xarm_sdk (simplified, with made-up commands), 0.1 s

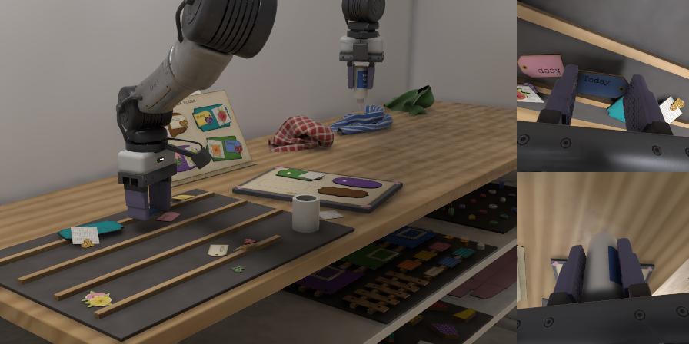R 163 -329 184, 0 0 -100, -92 -39 0, 31. L 214 316 46, 0 0 -100, -12 99 0, 49. Base. Camera -656 1204 441, 57 -78 -26, -81 -59 0
right.set_servo_cartesian([163.2, -328.6, 184.1, -180.0, 0.1, -67.0])
right.set_gripper_position(281)
left.set_servo_cartesian([214.2, 316.4, 45.7, 180.0, 0.0, -173.3])
left.set_gripper_position(446)
base.move(0.0, 0.0, 0.0)

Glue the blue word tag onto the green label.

right.set_servo_cartesian([163.2, -328.6, 184.2, -179.9, 0.0, -67.0])
right.set_gripper_position(244)
left.set_servo_cartesian([214.2, 294.2, 57.7, 180.0, 0.0, -179.8])
left.set_gripper_position(423)
base.move(0.0, 0.1, 0.0)
